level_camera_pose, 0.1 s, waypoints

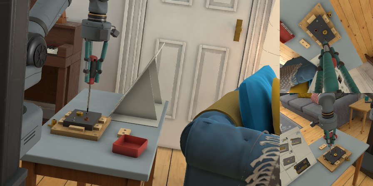R -127 357 1572, 0 100 -1, -100 0 5, 28. Camera 529, 3 24 97, 99 -12 0
R468589643500600499400500505028

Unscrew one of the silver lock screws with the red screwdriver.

R468590643500600499400500504000
